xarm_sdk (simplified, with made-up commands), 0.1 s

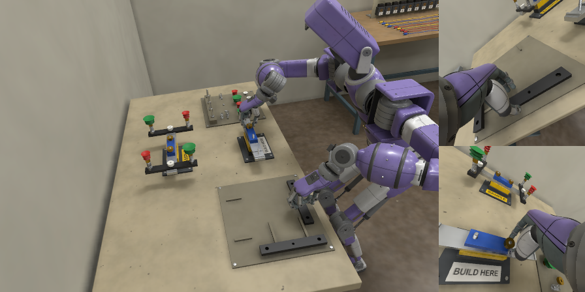R 500 -106 92, 1 0 -100, 95 -31 1, 11, tips 6 29 123, 17 64 125, 7 45 63, -10 43 56. L 407 316 36, 0 0 -100, -100 1 0, 42, tips 15 -19 124, 24 -75 125, 6 -76 125, -10 -40 66. Base. Camera 707 982 825, -5 -80 -60, -99 13 -9
right.set_servo_cartesian([500.0, -105.7, 91.8, 179.4, -0.4, 72.2])
right.set_gripper_position(96)
right.move_thumb(6.4, 28.9, 122.9)
right.move_index(16.9, 64.3, 125.4)
right.move_middle(6.9, 45.2, 63.1)
right.move_ring(-9.9, 43.5, 55.9)
left.set_servo_cartesian([406.9, 316.4, 36.5, 180.0, -0.2, -90.6])
left.set_gripper_position(371)
left.move_thumb(15.2, -18.6, 124.2)
left.move_index(23.8, -75.2, 125.3)
left.move_middle(6.0, -75.8, 125.0)
left.move_ring(-10.0, -40.2, 66.4)
base.move(0.0, 0.0, 0.0)

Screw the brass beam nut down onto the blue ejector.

right.set_servo_cartesian([500.2, -105.5, 91.9, 179.4, -0.4, 72.0])
right.set_gripper_position(199)
right.move_thumb(12.9, 19.3, 123.9)
right.move_index(15.9, 72.4, 125.4)
right.move_middle(6.9, 43.7, 68.6)
right.move_ring(-9.9, 42.0, 60.4)
left.set_servo_cartesian([406.9, 316.5, 36.5, 180.0, -0.2, -90.6])
left.set_gripper_position(370)
left.move_thumb(15.4, -18.4, 124.2)
left.move_index(23.8, -75.9, 125.3)
left.move_middle(5.9, -75.1, 125.0)
left.move_ring(-10.0, -40.1, 66.1)
